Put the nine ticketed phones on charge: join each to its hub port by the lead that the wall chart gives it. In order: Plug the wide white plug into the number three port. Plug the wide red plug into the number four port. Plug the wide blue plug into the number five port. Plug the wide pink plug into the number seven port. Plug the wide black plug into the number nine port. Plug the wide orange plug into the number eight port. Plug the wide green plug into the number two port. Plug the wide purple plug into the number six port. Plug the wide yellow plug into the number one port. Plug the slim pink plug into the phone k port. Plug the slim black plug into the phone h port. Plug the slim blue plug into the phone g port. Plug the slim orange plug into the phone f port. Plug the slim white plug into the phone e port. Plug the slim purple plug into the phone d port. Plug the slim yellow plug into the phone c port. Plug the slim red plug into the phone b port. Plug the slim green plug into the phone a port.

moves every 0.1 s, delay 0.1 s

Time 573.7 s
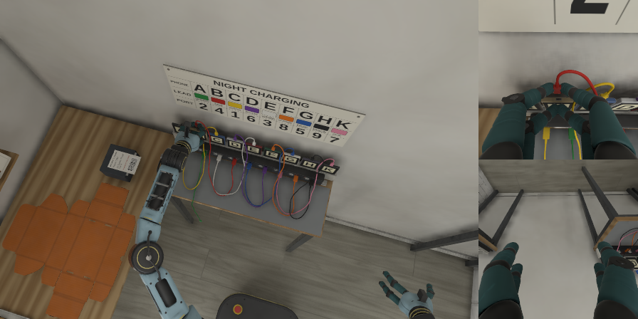C571 R625793247516582555404500528112t519434631i519566631m481566631r481434631e644803172 L457803383521561576596500473005t518509630i519488630m481495630r481505630e428771266

L501508495499500500500
L500508496
L500507497
L500507498
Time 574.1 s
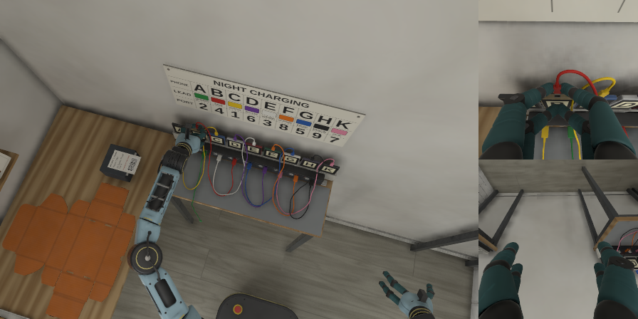C571 R625793247516582555404500528112t519434631i519566631m481566631r481434631e644803172 L457806382521562576596500473005t518509630i519488630m481495630r481505630e427771266

L500506499
L500506499t500477486i500534478
L500506500
L500507500
